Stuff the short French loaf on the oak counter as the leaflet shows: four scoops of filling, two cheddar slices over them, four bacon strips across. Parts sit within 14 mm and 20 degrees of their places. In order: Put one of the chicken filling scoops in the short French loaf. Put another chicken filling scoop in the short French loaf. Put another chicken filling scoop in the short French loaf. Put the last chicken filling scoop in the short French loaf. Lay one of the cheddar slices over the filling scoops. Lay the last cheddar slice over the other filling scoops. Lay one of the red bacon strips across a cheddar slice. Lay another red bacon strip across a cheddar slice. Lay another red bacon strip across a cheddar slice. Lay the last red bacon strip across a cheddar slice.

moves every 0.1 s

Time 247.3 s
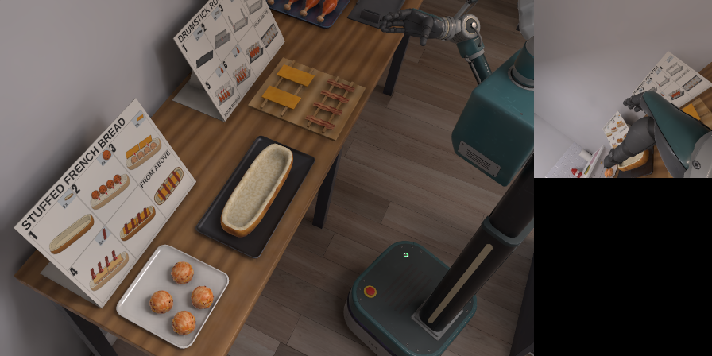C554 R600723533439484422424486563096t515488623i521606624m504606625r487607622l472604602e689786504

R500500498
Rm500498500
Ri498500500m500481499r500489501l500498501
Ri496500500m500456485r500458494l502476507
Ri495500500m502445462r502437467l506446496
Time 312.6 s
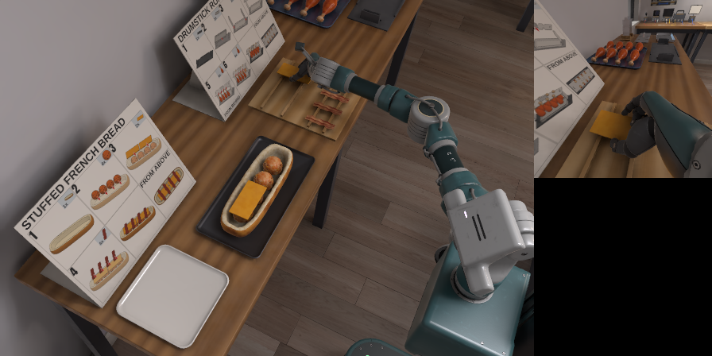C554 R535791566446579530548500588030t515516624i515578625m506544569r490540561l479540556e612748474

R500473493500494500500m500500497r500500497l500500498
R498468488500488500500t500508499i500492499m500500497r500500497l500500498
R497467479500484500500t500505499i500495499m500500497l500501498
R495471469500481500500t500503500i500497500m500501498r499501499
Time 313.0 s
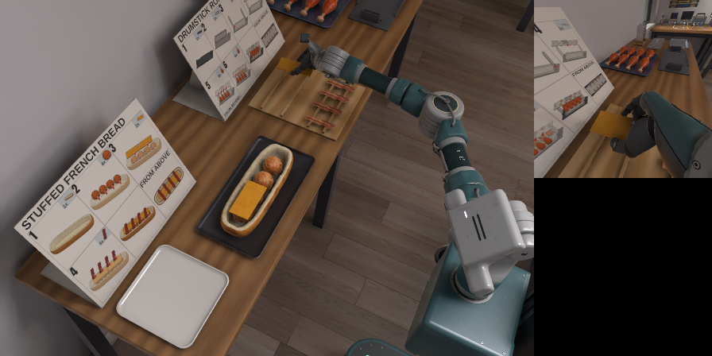C554 R534779560442579519531500595029t515516624i515577625m506544565r491540558l479540553e619744475

R493478462500480500500t500502500i500498500m500501500r499502500l500501500
R491486459500479500500t500501500i500499500m500500502r500501502l500500502
R490493457500479500500m500499504r500500503
R491496456500480500500t500501500i500499500m500499504r500500503l501499503
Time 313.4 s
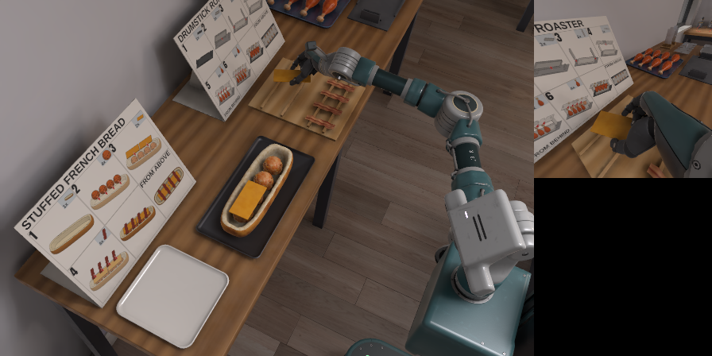C554 R529774543439579502503499600030t515515624i515578625m506544568r490541561l478540555e630743474

R491499456500480500500m500500503r500500503
R491500456499480500500t500501500i500499500m500500503l500499502
R490500456499480500500r500500502
R490499456499479500500t500501500m500500502l500500501
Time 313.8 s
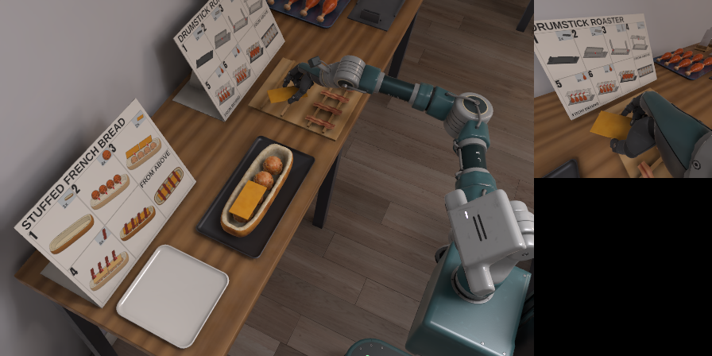C554 R525774524441579485475499597031t515515624i514578625m506543571r490541563l478539557e636744473

R490499456500479500500
R490500456500480500500r500500501l501500501
R490500456499480500500m500500501
R490500456499480500500t500501500
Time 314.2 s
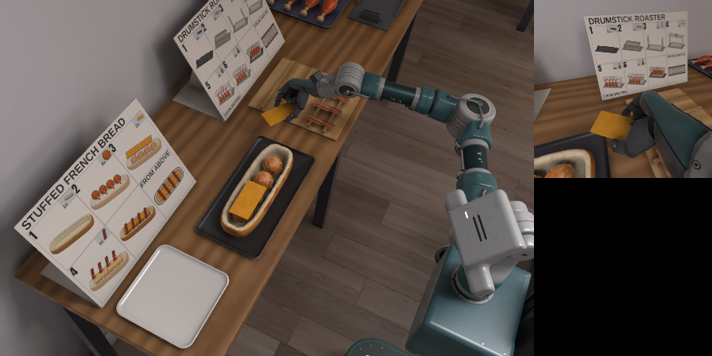C554 R521774506448579469448500585032t515515625i514578625m506544573r490541564l479539558e638744473

R490500456500480500500i501499500
R489500456500480500500
R489501456499480500500t501503500i501498500m500500499
R489502456499480500500t501506500i500496500m500500498r500500499l500500499
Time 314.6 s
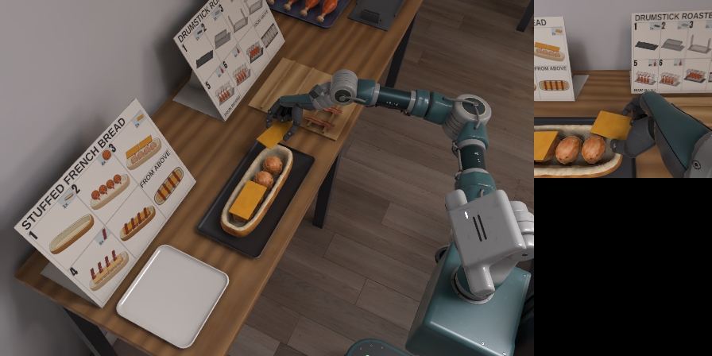C554 R516775488459579455426500567032t515515625i515579625m506544572r490541564l479539558e635745473

R490504457500480500500t501507499i500494499m500500497r500500497l500500498
R491505461500482500500m500500497e489497502
R493506468500487500500t500504499m500500497r500500497l500500498
R495505478500493501500t500503500i500496500l500501498
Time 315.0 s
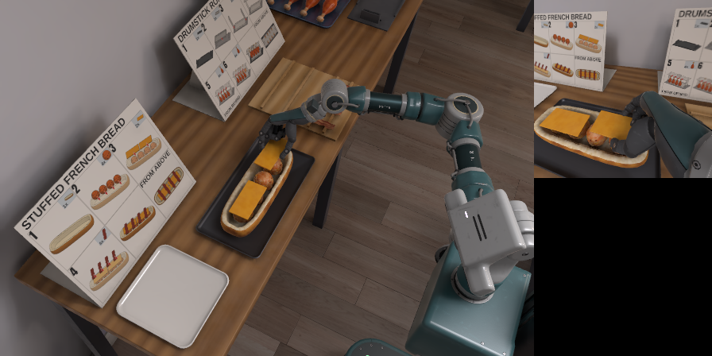C554 R513777474469580448413499550030t515516624i515578625m506544569r490541562l479539556e631745474

R498505486t500502500i500498500m500500499l500501499
R500502493m500500501r500500501l500500501
Rt500502500m500500502r500500502
Ri500499500m500500503l500499502
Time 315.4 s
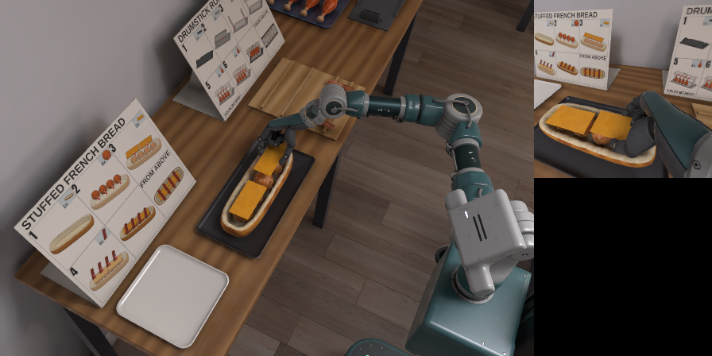C554 R512779471470579447412499548031t515515624i515578625m506544570r490541562l478540556e630745474

Rt500501500r500500502
Rm500500502l501500501
Rl501500501
Rm500500501r500500501
Rl500500501
R500500499t500503500i501498500
hold
Rt500504500i501497500m500500499r500500499l500500499
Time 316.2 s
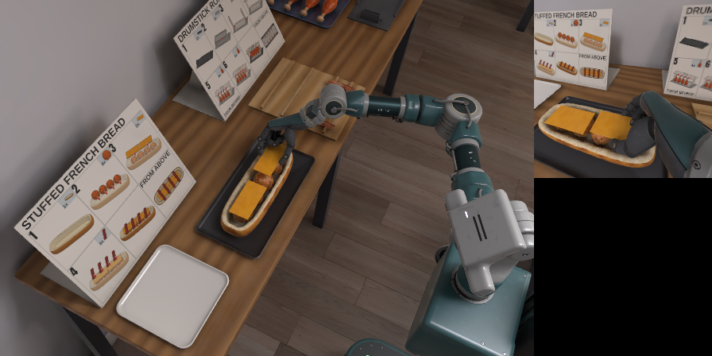C554 R512779471470579447412499548031t515515625i515579625m506544572r490541564l479539558e630745474

Ri500497500
hold
R499502495500499500500t500502500m500500499
R496506491
